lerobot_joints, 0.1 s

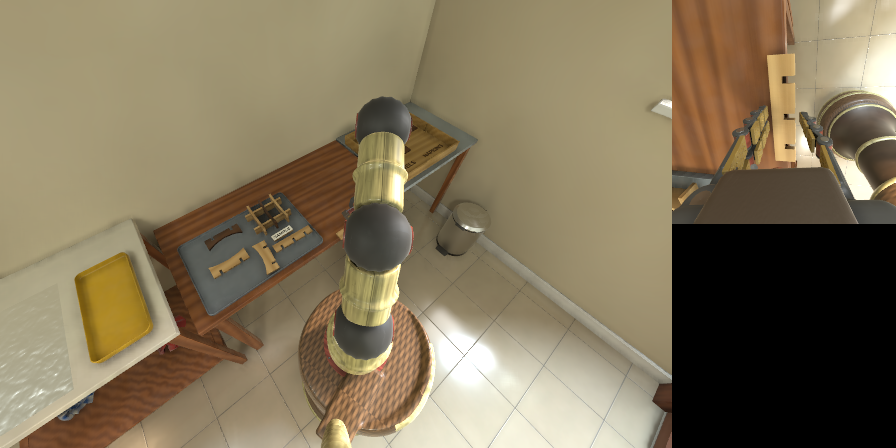R joints 62 26 39 95 22 15 24, 305 -460 33, 14 -5 -99, -94 30 -15, 50. Torso joints 239. Base. Camera 15 125 970, 32 -47 -82, -83 -56 0
{"j1.pos": 62.2, "j2.pos": 25.7, "j3.pos": 38.7, "j4.pos": 95.0, "j5.pos": 22.3, "j6.pos": 15.2, "j7.pos": 24.1, "grip.pos": 38, "t1.pos": 239.1, "forward.pos": 0.0, "left.pos": 0.0, "turn_left.pos": 0.0}

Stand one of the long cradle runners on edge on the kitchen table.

{"j1.pos": 65.5, "j2.pos": 16.5, "j3.pos": 53.1, "j4.pos": 88.9, "j5.pos": 45.9, "j6.pos": 15.7, "j7.pos": -1.7, "grip.pos": 38, "t1.pos": 238.6, "forward.pos": -0.1, "left.pos": -0.2, "turn_left.pos": 0.0}
